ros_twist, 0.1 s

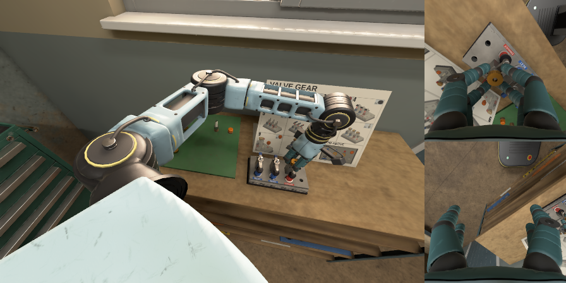R 376 -263 304, 0 0 -100, 0 100 0, 112, tips 19 -66 131, 19 66 131, -19 66 131, -19 -66 131. L 503 101 111, 0 0 -100, -99 11 0, 16, tips 19 17 131, 19 -16 131, -19 -15 131, -19 15 131. Base. Head 51 50. Camera 102 59 566, 40 50 -77, 78 -63 0

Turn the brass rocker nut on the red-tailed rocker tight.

right_twist: {linear: {x: 0.000, y: -0.003, z: -0.001}, angular: {x: 0.00, y: 0.00, z: 0.00}}
right_gripper: {position: 0.112}
right_thumb: {thumb_x: 0.000, thumb_y: 0.000, thumb_z: 0.000}
right_index: {index_x: 0.000, index_y: 0.000, index_z: 0.000}
right_middle: {middle_x: 0.000, middle_y: 0.000, middle_z: 0.000}
right_ring: {ring_x: 0.000, ring_y: 0.000, ring_z: 0.000}
left_twist: {linear: {x: 0.000, y: 0.000, z: 0.000}, angular: {x: 0.00, y: 0.01, z: 2.11}}
left_gripper: {position: 0.016}
left_thumb: {thumb_x: 0.000, thumb_y: 0.000, thumb_z: 0.000}
left_index: {index_x: 0.000, index_y: 0.014, index_z: 0.000}
left_middle: {middle_x: 0.000, middle_y: 0.027, middle_z: -0.002}
left_ring: {ring_x: 0.000, ring_y: -0.027, ring_z: -0.003}
cmd_vel: {linear: {x: 0.000, y: 0.000}, angular: {z: 0.00}}
head: {pan: 0.00, tilt: 0.00}
